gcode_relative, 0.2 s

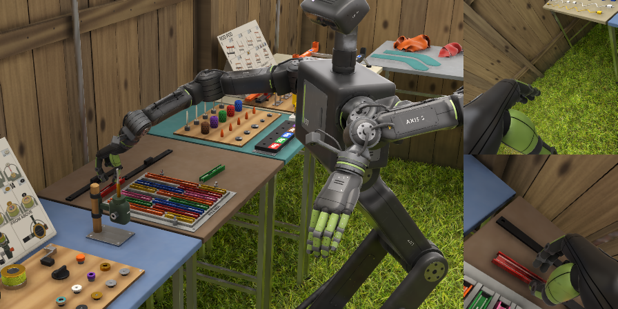R 632 -338 843, 0 0 -100, 76 -64 0, 20, tips 15 29 124, 23 64 126, 6 64 125, -10 40 66, -22 39 59. L 291 529 1058, 0 0 -100, -76 -65 0, 96, tips 15 12 123, 21 -106 124, 4 -106 125, -13 -107 122, -28 -104 102. Base. Camera 834 1650 1753, -27 -88 -39, -96 28 1

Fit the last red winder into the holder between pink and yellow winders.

T1 G91 G1 X1.5 Y0.0 Z-13.9 A0.0 B0.0 C-0.5 S27.7
T1 M100 (thumb) -0.1 -3.9 0.0
T1 M100 (index) 0.1 3.3 0.0
T1 M100 (middle) 0.0 3.6 0.0
